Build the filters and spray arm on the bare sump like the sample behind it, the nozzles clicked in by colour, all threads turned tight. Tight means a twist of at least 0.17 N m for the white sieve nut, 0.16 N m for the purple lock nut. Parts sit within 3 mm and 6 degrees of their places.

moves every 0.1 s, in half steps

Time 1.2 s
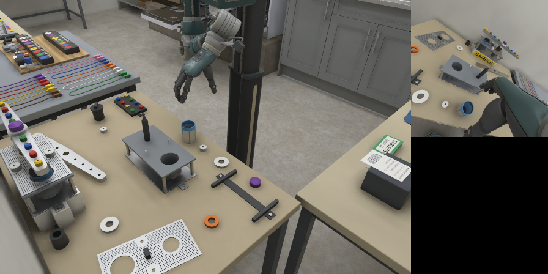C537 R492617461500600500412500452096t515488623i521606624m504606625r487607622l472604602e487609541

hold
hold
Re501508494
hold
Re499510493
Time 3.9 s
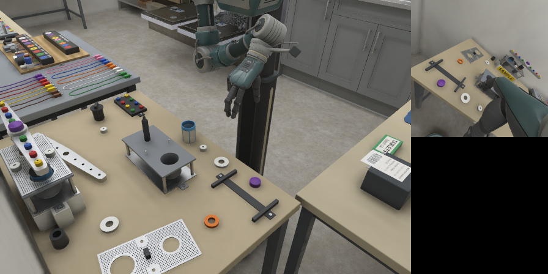C537 R527617443500600500427500432096t515488623i524605624m506606625r490540566l479539560e503611518

B485544580
B485543578
B486541574
B488538568
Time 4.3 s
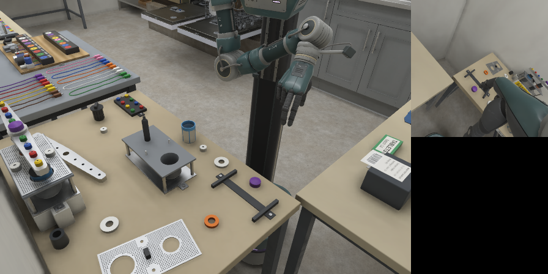C537 R567617434500600500446500416096t515488623i524605624m506606625r490540566l479539560e522611502

B490533560
B491527549
B494520537
B496513524
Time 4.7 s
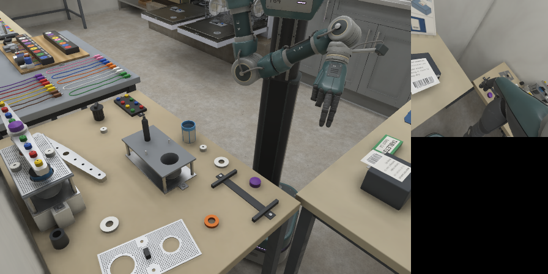C537 R588617434500600500458500409096t515488623i524605624m506606625r490540566l479539560e536611495

B499506511
R496500501
hold
hold
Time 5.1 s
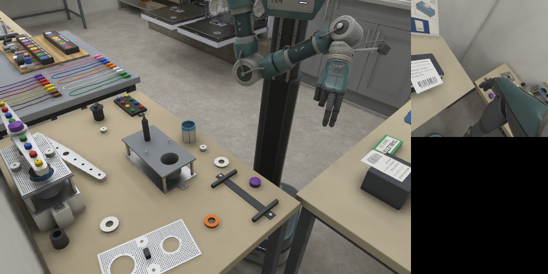C537 R589617434500600500459500409096t515488623i524605624m506606625r490540566l479539560e537611494

hold
hold
R483496488500502500500t500505501i500492501m500495500
R462490474500506500500t500510501i500486501m500489500
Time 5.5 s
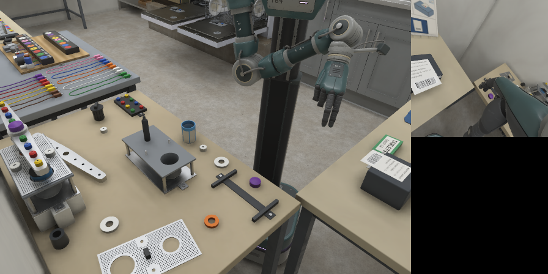C537 R587616432500600500458500409096t515490624i524601625m506604625r490540566l479539560e537611493

R436484459500510500500t500511501i500486501m500488500
R419480447500512500500t500513500i500489500m500488500
R409476440500514500500t500512500i500489500m500488500e473498478
R407474438500514500500t500513500i500489500m500488500
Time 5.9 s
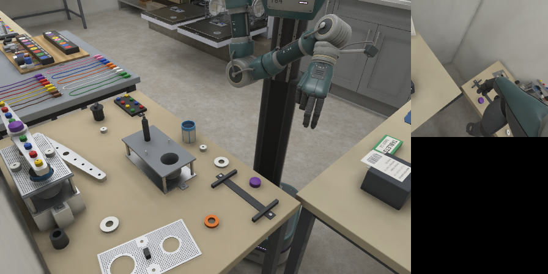C537 R570612421501600500450501413065t515506624i524584626m506588625r490540566l479539560e532610489

R409474440498514501500t500514500i500489500m500488500
R409476440500514503500t500512500i500488500m500488500
R409478440500516503500t500510500i500488500m500488500e462486459
R409478440498516501500t500509500i500494500m500489500e454484455
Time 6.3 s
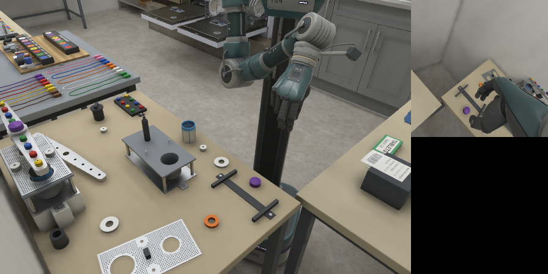C537 R551607408500600500441500419037t515520624i524570626m506573625r490540566l479539560e525608482

R407476438498514501500t500504500i500496500m500495500e444480452
R407476438500514500500t500503500m500497500e435472450
R407478438500514500500t500499500e433468451
R409480440498514501500t500507499i500496499m500495499r500500499l500500499e445470460
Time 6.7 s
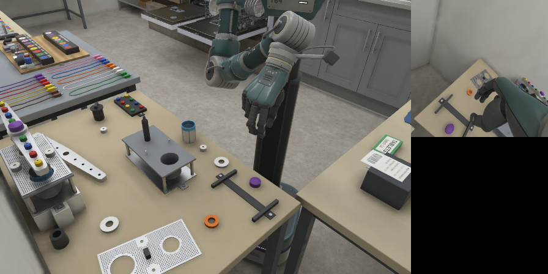C537 R531602395500600500433500425030t515523624i524568626m506568625r490540566l479539560e513603472

R409480440498516501500t500502500i500500499m500499500r500501500l500500499
R409480440498516501500t500505499i500498499m500498499r500500499
R407484438498514501500t500499500i500502500m500502500r500500501l500500501
R407486438498514501500
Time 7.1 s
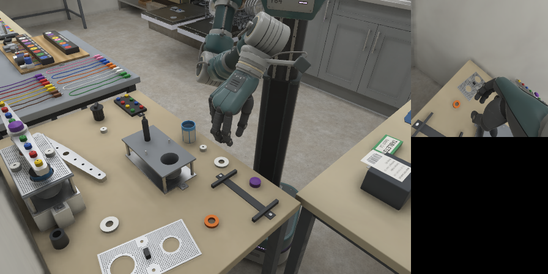C537 R511599382500600500426500433025t515527624i524567625m506567625r490540566l479539559e506597465

R407484438500514500500
R407484438500514500500
R407484438498514501500r500500499e466454461
R409484440498514501500e468450459
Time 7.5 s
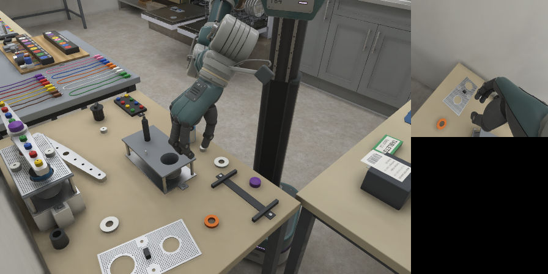C537 R491596369501600501419501441027t515526624i524568625m506568625r490540566l479539560e499589457

R407484438498516501500e472444458
R410484439498516501500
R411484440500514503500
R415486442500512503500
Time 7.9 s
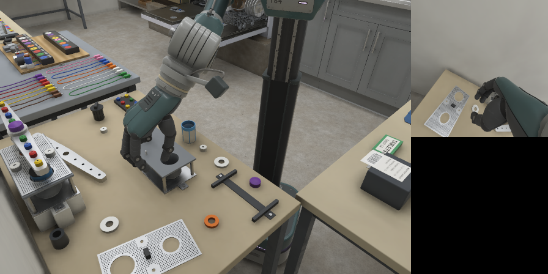C537 R472593356501600501414501449027t515526624i524568625m506568625r490540566l479539560e494576448

R431488452498510501500
R451490467497508502500
R475494484497506502500
hold
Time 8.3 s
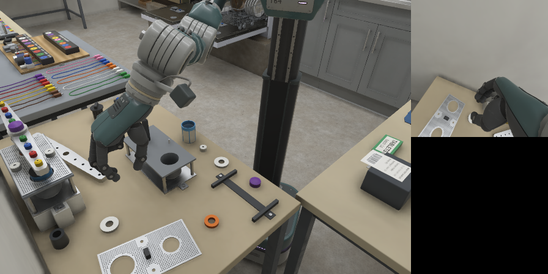C537 R462591350501600500411501454027t515526624i524568625m506568625r490540566l479539560e493566442

hold
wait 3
R504498502
hold
hold
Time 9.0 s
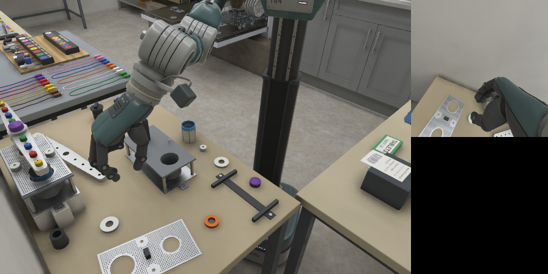C537 R463591350500600500411500454027t515526624i524568625m506568625r490540566l479539560e493566442

Re490490500
Re473482504
Re461476506
Re461472506
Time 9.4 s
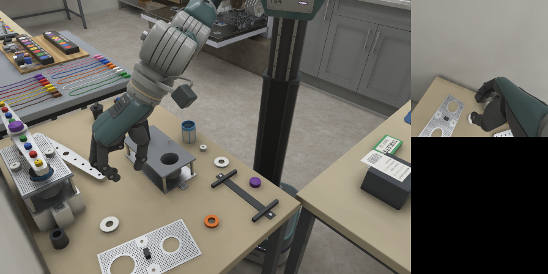C537 R463591349500600500411500454027t515526624i524568625m506568625r490540566l479539560e488564443

Re465468505
Re467466503
Re468464502
R502498503e471462502
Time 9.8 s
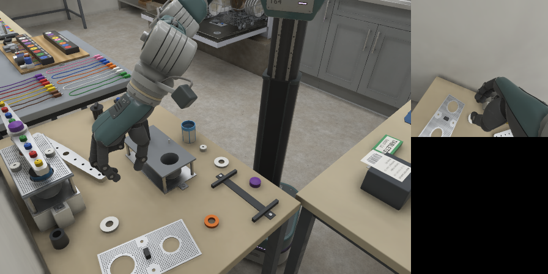C537 R463591349500600500411500454027t515526624i524568625m506568625r490540566l479539560e480558444

Re476460502
Re479458499
Re482460499
R502498503e483456495
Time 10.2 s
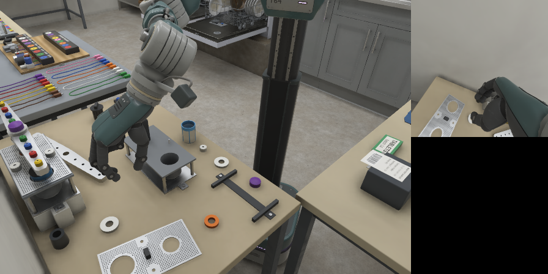C537 R463591350500600500411500454027t515526624i524568625m506568625r490540566l479539560e475550445

Re486456498
Re490456497
R502498503e497466492
hold
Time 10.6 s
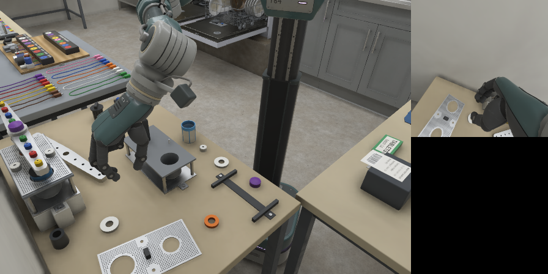C537 R463591350500600500411500454027t515526624i524568625m506568625r490540566l479539560e472541445

hold
hold
hold
R504506502e505510496
R504518502e506520495
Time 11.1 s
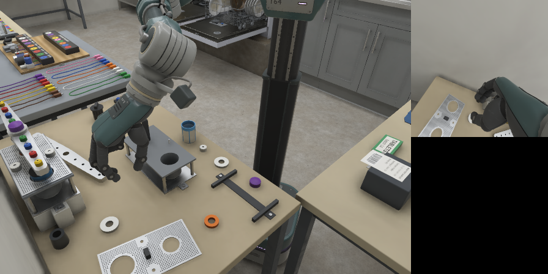C537 R463592350500600500411500454027t515526624i524568625m506568625r490540566l479539560e472541445

R504530502e506530495
R501538502e506536495
R501540502e506538495
R504532502e505534496
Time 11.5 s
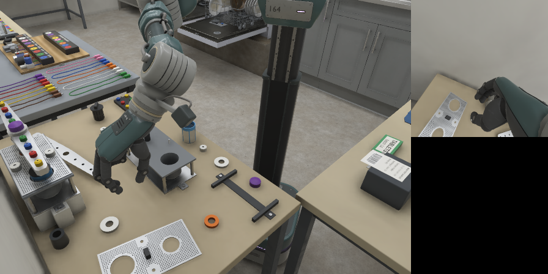C537 R462600350500600500411500454027t515526624i524568625m506568625r490540566l479539560e472548445

R504530502500500500500e505532496
R504530502e505534496
R501536502e505538496
R504536502e505540496
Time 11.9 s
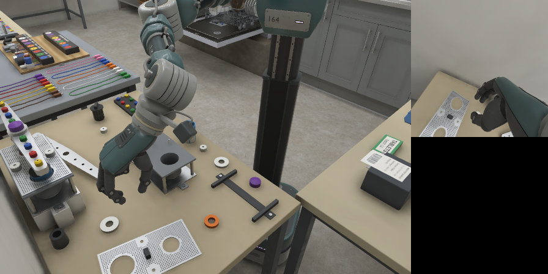C537 R463608350500600500411500454027t515526624i524568625m506568625r490540566l479539560e472555445

R504536502e505538496
R504534502e505538496
R502534503e503538495
R502536503e503540495
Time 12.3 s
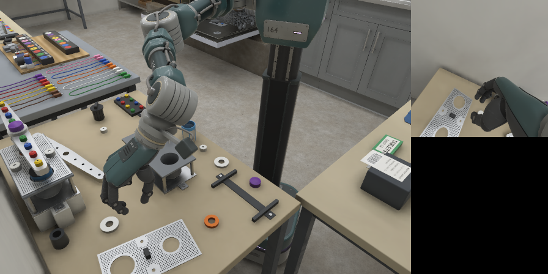C537 R463615350500600500411500454027t515526624i524568625m506568625r490540566l479539560e472563445

R501540502e505542496
R501536502e505540496
R504534502e505538496
R504534502e505536496
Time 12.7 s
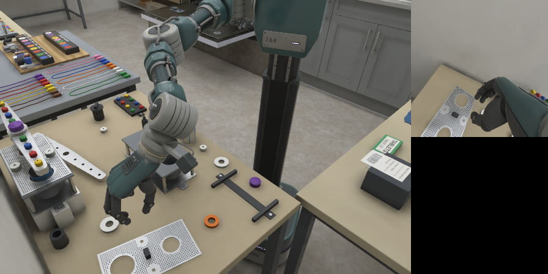C537 R463623350500600500411500454027t515526624i524568625m506568625r490540566l479539560e472571445

R504532502e505534496
R501532502e505534496
R503528500e505534496
R504534502e505536496
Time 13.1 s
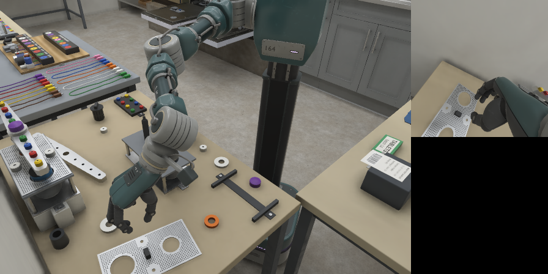C537 R463630350500600500411500454027t515526624i524568625m506568625r490540566l479539560e473578445

R504532502e503536498
R502536503e503538498
R501534502e503536498
R501536502e505540496
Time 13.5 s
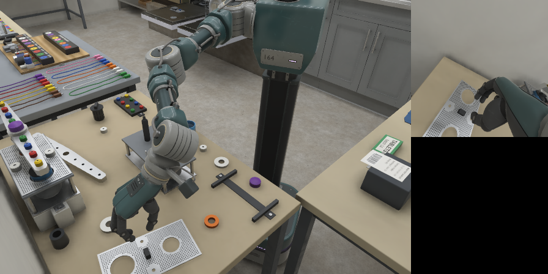C537 R463638350500600500411500454027t515526624i524568625m506568625r490540566l479539560e473585445

R501534502e505540496
R504532502e503536498
R504524502e502532496
R504512502
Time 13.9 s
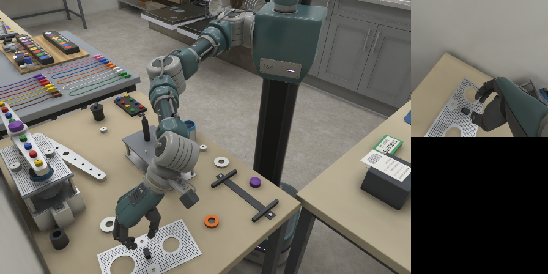C537 R463644350500600500411500454027t515526624i524568625m506568625r490540566l479539560e472593445

hold
hold
hold
R501502502
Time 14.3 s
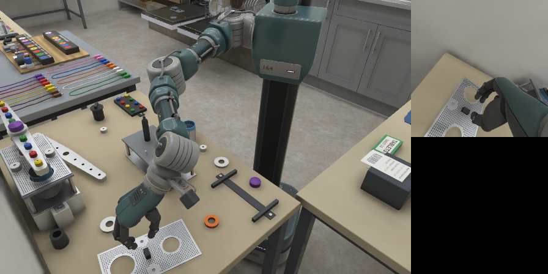C537 R463644350500600500411500454027t515526624i524568625m506568625r490540566l479539560e472593445

hold
R501504502
R501508502
R502522503
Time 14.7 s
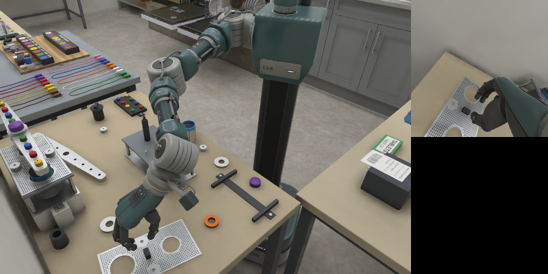C537 R462645350500600500411500454027t515526624i524568625m506568625r490540566l479539560e472594445

R502540503
R504542502
R503522500
hold
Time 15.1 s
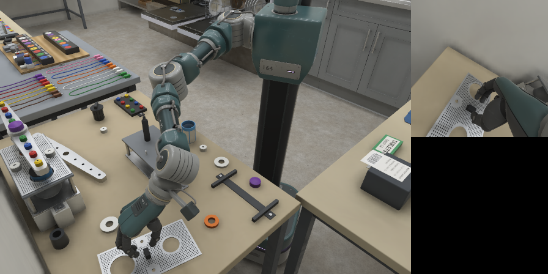C537 R463652350500600500411500454027t515526624i524568625m506568625r490540566l479539560e473597445

hold
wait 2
R506512501
R510526500500498500500
R510530500
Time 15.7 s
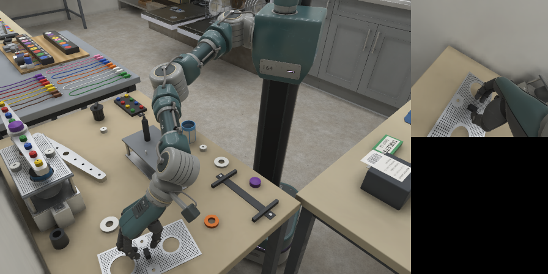C537 R463654349500600500411500454027t515526624i524568625m506568625r490540566l479539560e474599445

R506522501
R504512502
hold
Ri500501500
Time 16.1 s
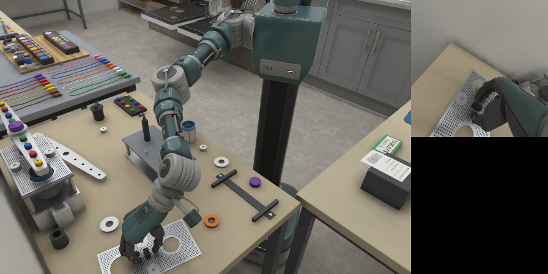C537 R464657349500600500412500453027t515526624i524568625m506568625r490540566l479539560e475600445

Rt500506499i500498500m500497499r500500499l500500498
Rt501512497i499495499m500495498r500500497
Rt502519495i499492498m500492497l501500497
Ri499492498m500493498r500500497l501501497
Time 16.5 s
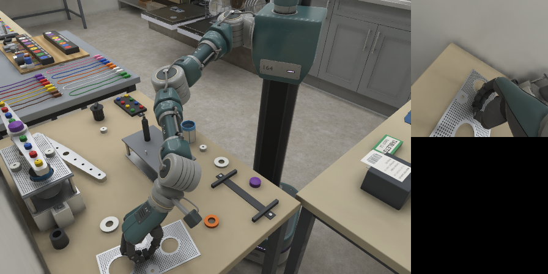C537 R464658349500600500412500453009t516538621i523562624m506562623r490540563l479539557e475600445

Rt501511497i500494499m500494499r500500497
Ri500494499m500494499r500500497l501500498
Rt500509497m500494498r500500497l500500498
Rt500510496i499493498m500493498r500500497l500500498
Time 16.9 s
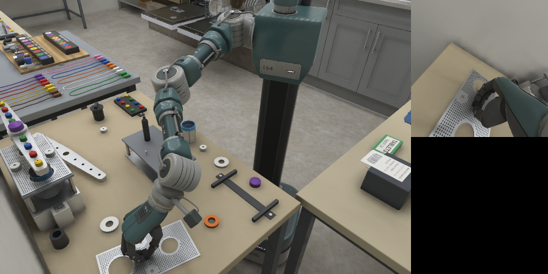C537 R464658349500600500412500453008t516538622i523561624m506561623r490540560l479540555e475600445

Rt501511496l500500498
Rr500501498l500501498
Rt501512496m499493498l500501498
Rr500501498
hold
R501498502
